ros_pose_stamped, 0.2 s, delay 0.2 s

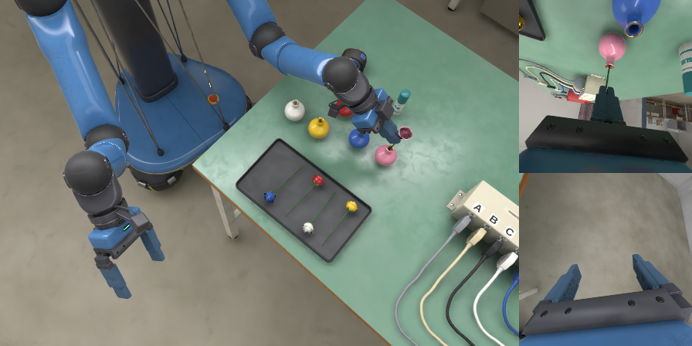R 713 -388 228, 68 -18 -71, 32 -79 52, 94. L 790 251 120, 68 30 -67, -40 92 0, 1. Camera 966 -283 1099, -29 21 -93, 62 79 -1
right_pose: {position: {x: 0.7134, y: -0.3878, z: 0.2282}, orientation: {x: 0.888, y: 0.255, z: 0.328, w: 0.198}}
right_gripper: {position: 0.0940}
left_pose: {position: {x: 0.7897, y: 0.2508, z: 0.1202}, orientation: {x: -0.186, y: 0.894, z: 0.084, w: 0.399}}
left_gripper: {position: 0.0015}

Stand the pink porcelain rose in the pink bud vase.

right_pose: {position: {x: 0.7134, y: -0.3877, z: 0.2282}, orientation: {x: 0.888, y: 0.255, z: 0.328, w: 0.198}}
left_pose: {position: {x: 0.7924, y: 0.2522, z: 0.0972}, orientation: {x: -0.187, y: 0.918, z: 0.070, w: 0.341}}
left_gripper: {position: 0.0000}
